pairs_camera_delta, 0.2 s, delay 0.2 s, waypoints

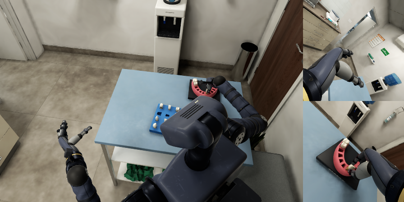R 381 -75 1483, 1 61 79, 0 -79 61, 6, tips 17 31 124, 16 59 126, 7 45 62, -10 43 56, -22 42 51. L -318 106 929, 25 -69 68, 97 16 -20, 96, tips 15 12 123, 21 -106 124, 4 -106 125, -13 -107 122, -28 -104 102. Base. Camera 1997, 1 -66 -75

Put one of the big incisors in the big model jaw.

R: position x=+0 y=+11 z=+13 rotation rx=+0.8 ry=-0.3 rz=-0.1 grip=-6 thumb thumb_x=+1 thumb_y=+17 thumb_z=-5 index index_x=+3 index_y=-19 index_z=-7 middle middle_x=+0 middle_y=+0 middle_z=+1 ring ring_x=+0 ring_y=+0 ring_z=+0 little little_x=+0 little_y=+0 little_z=+0 | base forward=+0 left=+0 turn_left=+0.0
